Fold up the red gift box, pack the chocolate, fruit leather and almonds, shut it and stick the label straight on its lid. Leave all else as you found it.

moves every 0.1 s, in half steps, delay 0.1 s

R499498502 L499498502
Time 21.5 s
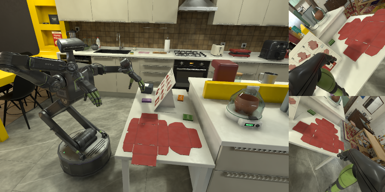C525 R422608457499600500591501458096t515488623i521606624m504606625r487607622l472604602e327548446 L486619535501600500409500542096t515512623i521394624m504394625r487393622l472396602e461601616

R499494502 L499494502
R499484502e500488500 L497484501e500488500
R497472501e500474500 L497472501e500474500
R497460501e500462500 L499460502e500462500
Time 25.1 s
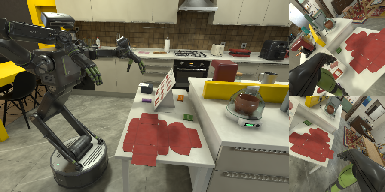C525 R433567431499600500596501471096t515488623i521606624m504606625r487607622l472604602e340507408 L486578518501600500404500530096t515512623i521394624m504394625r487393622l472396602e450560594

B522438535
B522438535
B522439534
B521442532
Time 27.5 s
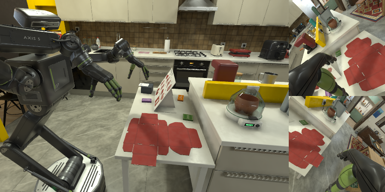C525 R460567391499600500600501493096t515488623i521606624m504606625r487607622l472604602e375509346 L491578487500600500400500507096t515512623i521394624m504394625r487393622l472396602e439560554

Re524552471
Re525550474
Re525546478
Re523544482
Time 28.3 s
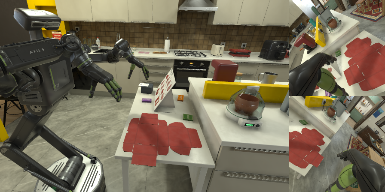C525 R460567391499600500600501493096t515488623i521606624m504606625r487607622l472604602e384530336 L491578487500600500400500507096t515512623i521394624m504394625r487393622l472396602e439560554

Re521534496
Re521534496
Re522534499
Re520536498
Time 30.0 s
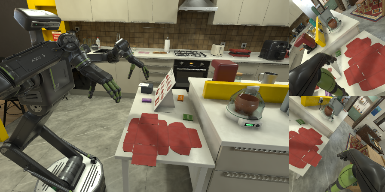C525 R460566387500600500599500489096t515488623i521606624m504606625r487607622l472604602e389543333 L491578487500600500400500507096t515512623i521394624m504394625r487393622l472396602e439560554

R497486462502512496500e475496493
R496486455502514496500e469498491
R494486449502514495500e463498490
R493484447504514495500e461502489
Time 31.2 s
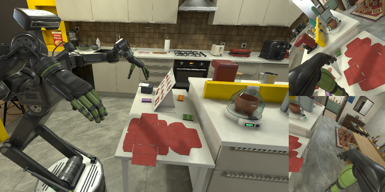C525 R456561351515598515590493456096t515488623i521606624m504606625r487607622l472604602e365549327 L491578487500600500400500507096t515512623i521394624m504394625r487393622l472396602e439560554

R490520454521512492500
R497522462522510490500
R501528472522506490500
R509530484524504491500
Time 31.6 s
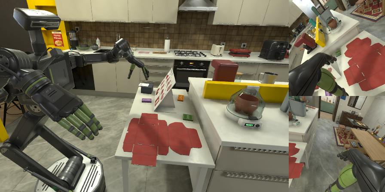C525 R456566342522593529585496448096t515488623i521606624m504606625r487607622l472604602e359559326 L491578487500600500400500507096t515512623i521394624m504394625r487393622l472396602e439560554

R518534495524500491500e498542504
R528534506524498491500e540586509
R538536517524496491500e551594513
R555546535525492493500e566588518
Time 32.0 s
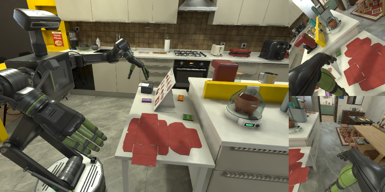C525 R459572341528585544585499447096t515488623i521606624m504606625r487607622l472604602e358569327 L491578487500600500400500507096t515512623i521394624m504394625r487393622l472396602e439560554

R569558547525488498500e571576522
R567562551519488502500e568558523
R567568556513490506500e568544525
R566574564507490509500
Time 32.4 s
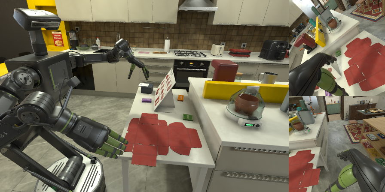C525 R474585351524577560589508455096t515488623i521606624m504606625r487607622l472604602e373585331 L491578487500600501400500507096t515512623i521394624m504394625r487393622l472396602e439560554

R565576570503488512500
R564576578498486514500e576524535
R562570584494484515500e575512537
R554562587490484513500e573506538
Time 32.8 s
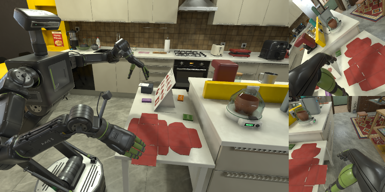C525 R489604369508578562592518465096t515488623i521606624m504606625r487607622l472604602e393593341 L491578487500600501400500507096t515512623i521394624m504394625r487393622l472396602e439560554

R549554589486482511500e572500540
R546544585481482509500e571494542
R541534581479482508500e569484541
R536530577477484507500e563480541
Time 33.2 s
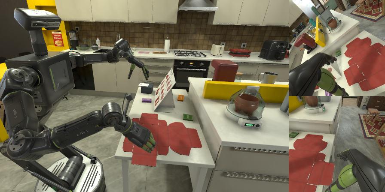C525 R498614385495584553594522475096t515488623i521606624m504606625r487607622l472604602e404592347 L491578487500600500400500507096t515512623i521394624m504394625r487393622l472396602e439560554

R531522568476484505500e559478541
R528516560475484502500e552476540
R525510552474486500500e549474539
R524506545474488500500e542476538
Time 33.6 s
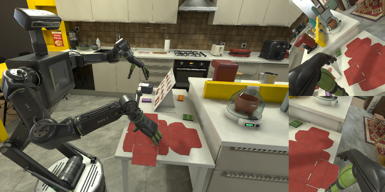C525 R505619398486592536596522482096t515488623i521606624m504606625r487607622l472604602e417588356 L491578487500600500400500507096t515512623i521394624m504394625r487393622l472396602e439559554

R521502537476488500500e539470535
R519498532477490499500e534472532
R517494525477492497500e528476530
R513494521479492497500e523480527
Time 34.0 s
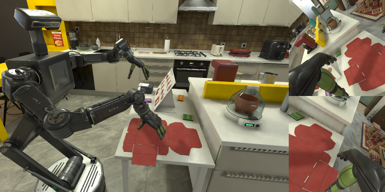C525 R509620405484597517597518487096t515488623i521606624m504606625r487607622l472604602e425581363 L491578487500600500400500507096t515512623i521394624m504394625r487393622l472396602e439560554

R511492514484492497500e520482524
R510492511486494496500e516480518
R508494508488496497500
R505494504492498499500
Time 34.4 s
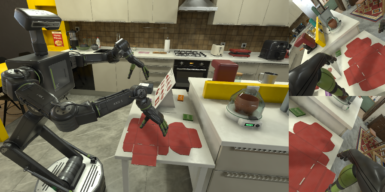C525 R512620408486599505598515490096t515488623i521606624m504606625r487607622l472604602e429577368 L491578487500600500400500507096t515512623i521394624m504394625r487393622l472396602e439560554

hold
R499498502498500499500
R497498501
hold
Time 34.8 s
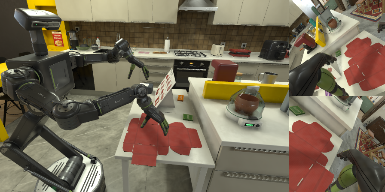C525 R513619408486599501599514490096t515488623i521606624m504606625r487607622l472604602e430576369 L491578487500600500400500507096t515512623i521394624m504394625r487393622l472396602e439560554

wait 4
R496496500
hold
hold
R511528505 L513522499499500502500
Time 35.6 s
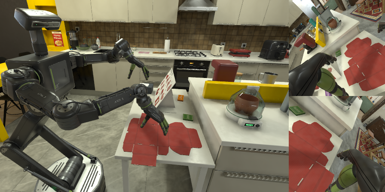C525 R513619408486599501599514490096t515488623i521606624m504606625r487607622l472604602e430576369 L491578487500600500400500507096t515512623i521394624m504394625r487393622l472396602e439560554

R526558509 L529550498
R534574513 L545576496500502504500
R534572513 L555588494502502505500
R530572511 L557594494501502507500
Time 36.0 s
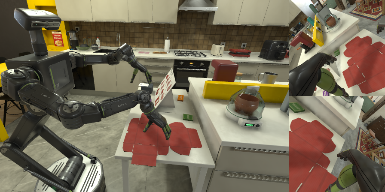C525 R518629410486599502598514490096t515488623i521606624m504606625r487607622l472604602e432580376 L497587487498600500400498508096t515512623i521394624m504394625r487393622l472396602e439564552

R526564509 L555594494
R515538506 L557594494498500504500e510532467
L557594494500500504500
L557592494500502504500
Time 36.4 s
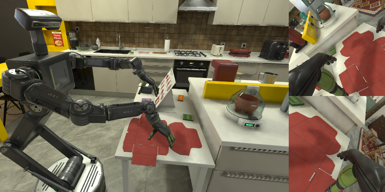C525 R524643412486599502598514490096t515488623i521606624m504606625r487607622l472604602e435584386 L512611486492600501401492509096t515512623i521394624m504394625r487393622l472396602e442574544

L556594492500502504500
R498498499 L558594493500500504500
L558590493500500504500
L550578496
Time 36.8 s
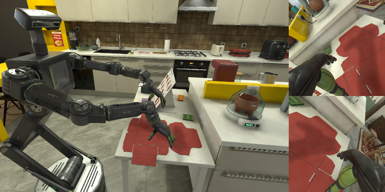C525 R524643412486599502599514490096t515488623i521606624m504606625r487607622l472604602e435584386 L523629485488599501401488510096t515512623i521394624m504394625r487393622l472396602e444579534

L537558496500500500500
L519530497
hold
L497496501
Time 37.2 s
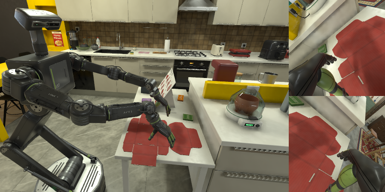C525 R524643412486599502599514490096t515488623i521606624m504606625r487607622l472604602e435584386 L531643484486599501402486510096t515512623i521394624m504394625r487393622l472396602e446582519

hold
hold
hold
L496496500
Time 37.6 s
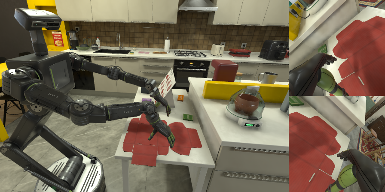C525 R524643412486599502599514490096t515488623i521606624m504606625r487607622l472604602e435584387 L532643484486599501401486510096t515512623i521394624m504394625r487393622l472396602e445582520

L494494499
hold
hold
hold
R501534503499498493500 L503532497499500493500
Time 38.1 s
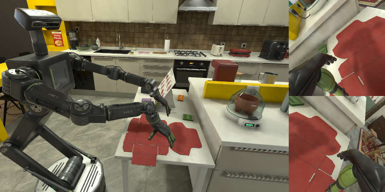C525 R524643412486599502599514490096t515488623i521606624m504606625r487607622l472604602e435584387 L531642484486599501401486510096t515512623i521394624m504394625r487393622l472396602e445582520

R507568505498498484500 L509566493497500486500
R505574504497500486500 L506572496499500487500
R502552501500500491500 L501552498500500491500
R497526501500500496500 L497526501
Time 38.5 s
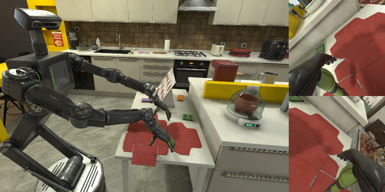C525 R526654413494600501599506490096t515488623i521606624m504606625r487607622l472604602e433589389 L533653483493600501401493510096t515512623i521394624m504394625r487393622l472396602e444588516

L496506500499500497500
L496496500
hold
hold
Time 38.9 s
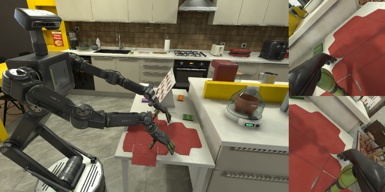C525 R526657413496600501599505490096t515488623i521606624m504606625r487607622l472604602e433591390 L534657483495600500401495510096t515512623i521394624m504394625r487393622l472396602e443589515

hold
R496498500
L496498500
R496500500
L496500500
R496500500
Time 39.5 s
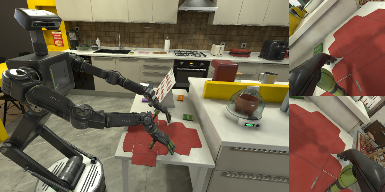C525 R526658413496600501599505490096t515488623i521606624m504606625r487607622l472604602e433591390 L534657483495600500401495510096t515512623i521394624m504394625r487393622l472396602e443589515

R497500501 L495500502
R496500509 L492500492
R493500525 L486500477
R485500539501500503500 L476500465501500503500
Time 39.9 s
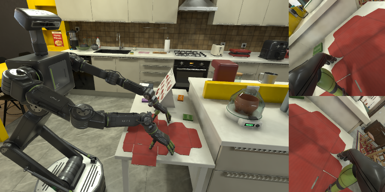C525 R526658413496600501599504490096t515488623i521606624m504606625r487607622l472604602e433591391 L534658482496600500401496510096t515512623i521394624m504393625r487393622l472396602e443590514

R475498542500500504500 L465498465500500504500
R461496533499498506500 L452496475501500507500
R447496521500498509500 L440496487500500509500m501502501
R440496513502498510500m501498501 L434496497500500509500
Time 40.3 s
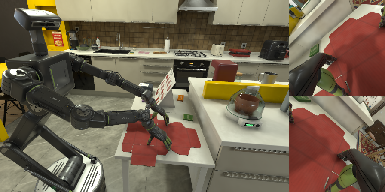C525 R522658421494600501599506490096t515488623i521606624m503608625r487607622l472604602e432593390 L527658476494600501401493510096t515512623i521394624m503392625r487393622l472396602e442591517

R436496507502498510500m501497501 L433496503500500509500m501503501
R437496505500498509500 L433496503500498509500m501504501
R437496503m501496501 L432498505500498509500
R437496503502500505500 L434498506m501505501
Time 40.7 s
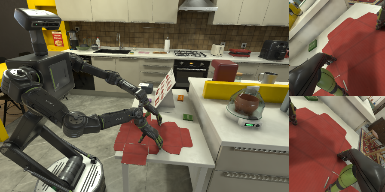C525 R507657423488599501599512492096t515488623i521606624m504608625r487607622l472604602e426597378 L512656475489599501401488508096t515512623i521394624m504392625r487393622l472396602e439595532

R436496502502498505500 L434498506
R442496503 L439496504
R453496503 L450496504
R469496502 L466498503
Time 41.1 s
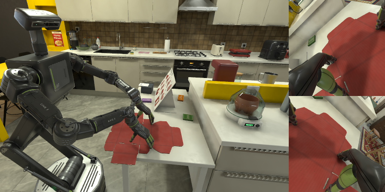C525 R496656423487599501599514492096t515488623i521606624m504606626r487607622l472604602e422599372 L501656476487599501401487508096t515512623i521394624m504395626r487393622l472396602e435598538

R485498500m500499500 Lm500499499
Lm499498499
Rm500500499
Lm499498500
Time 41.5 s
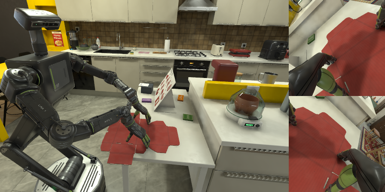C525 R492656424486599501599514493096t515488623i521606624m505605626r487607622l472604602e420599370 L497656476487599501401486508096t515512623i521394624m504395625r487393622l472396602e434598540

R502490496 L502488505500498500500
R505476489 L505476513
R507466479505500498500t500511501i500488501m499487500r500488500l500491504 L504468515500498500500
R505466469513502495500 L497472512499498497500
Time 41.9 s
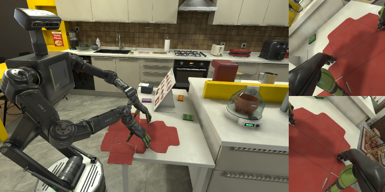C525 R493653422486599502599514493096t515488623i521605624m505605625r487606622l472604603e420598368 L498653478486599501401486507096t515512623i521394624m504393625r487393622l472396602e434597542

R502468461524506491500t500514500i500487500m500487500r500489500l500494503 L488480503501498494500
R498472460531508489500t500512500i500489500m500488500r500488500l501492503 L479488493500500491500
R494478458535508489500t500504500i500497500m500498500r500491500l501492503 L474492489500500491500
R496480459538508488500t500516500i500491500m500495500r500493500l500491502 L473494488500500489500
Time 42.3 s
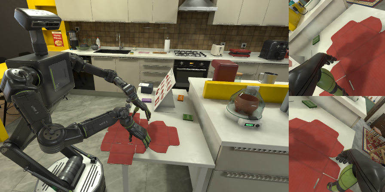C525 R494647415493598521599510491066t515506624i521587625m504586625r488588622l472592608e411597357 L495649478491600500401491507096t515512623i521394624m504393625r487393622l472396602e433597544

R497480457538508488500t500506500i500497500m500499500l500495501e450498454 L474494489499500488500
R496480459535508489500t501517499i500491500m500494500e453494458 L474496489498500490500
R495480461535510489500t500496500i500501500m500498500 L474496491500500491500e496504505
R497480462535510489500i500501500 L474494491500500489500
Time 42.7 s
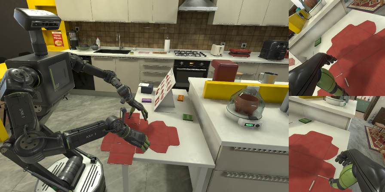C525 R494644408501590544599505487052t515516624i521582625m504584625r488584622l472585609e403597349 L491649475498600500400498506096t515512623i521394624m504393625r487393622l472396602e431599546

R497480462536510487500 L474494489499500488500
R495482461536508487500t500497500 L474496489498500490500
R495482461537508490500 L474496491500500491500
R497482462537510490500 L474494491500500489500
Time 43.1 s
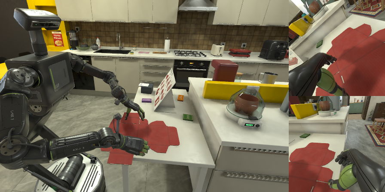C525 R493639400511574566598501482057t515511624i521582625m504583625r488584622l473585609e394597343 L486648473506600499400506506096t515512623i521394624m504393625r487393622l472396602e430601547

R500486470534514493500 L474494489500500489500
R507494484529518504500 L474494489498500490500
R514502497527520514500 L474496491498500490500
R518506504525522518500 L475496491500500489500
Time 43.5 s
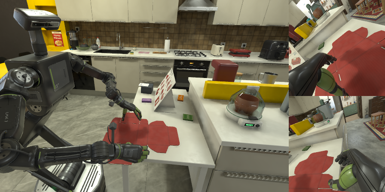C525 R495636394521556580596504472057t515511624i521582625m504583625r488584622l473585609e388599342 L481647470514599499401514506096t515512623i521394624m504393625r487393622l472396602e428603546

R520506504523524517500 L475496491500500489500
R518504504523526517500 L474494489498500490500
R517506505524524519500 L473494488498500490500e498506495
R517506505524524519500 L474494491500500489500
